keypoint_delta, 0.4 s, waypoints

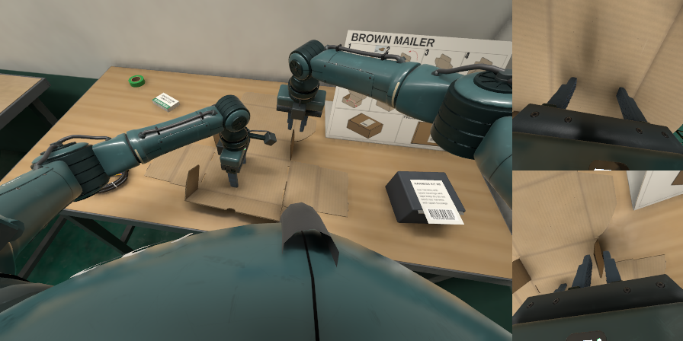R 113 459 490, 4 99 15, 97 0 -24, 22. L -50 540 390, 0 100 0, -23 0 -97, 74. Base. Head 9 54. Camera 554, 0 81 59, 100 0 0

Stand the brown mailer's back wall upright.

R500504505500500498500500498 L498519499498499493503501501
